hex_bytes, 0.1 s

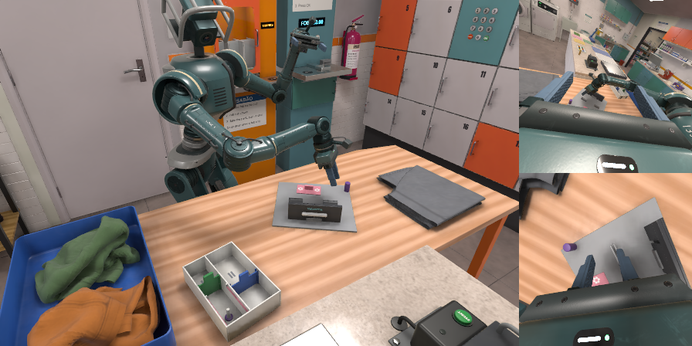R 256 586 950, 33 93 -13, -39 1 -92, 40. L 204 199 1360, 11 7 -99, -97 -21 -12, 110. Base. Camera 1536, -1 50 86, 100 2 0

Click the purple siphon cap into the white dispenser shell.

8426FC8627E17FA852A28800800800800800800000800800800
